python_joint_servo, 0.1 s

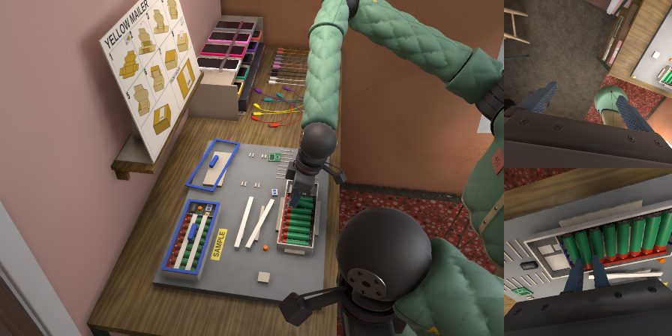R joints 115 28 -113 118 -89 72 -85, 672 3 52, 22 -3 -98, 14 99 0, 17. L joints 146 72 -121 104 111 -108 31, 630 536 325, 0 0 -100, 0 -100 0, 110. Torso joints 491. Camera 741 786 865, 4 -74 -67, -100 -4 -2
right.servo_j([1.999, 0.481, -1.965, 2.053, -1.546, 1.249, -1.475])
right.gripper.move(0.017)
left.servo_j([2.542, 1.253, -2.111, 1.818, 1.935, -1.878, 0.543])
left.gripper.move(0.110)
torso.move(0.491)

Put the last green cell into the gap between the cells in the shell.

right.servo_j([1.999, 0.481, -1.964, 2.053, -1.544, 1.251, -1.476])
right.gripper.move(0.041)
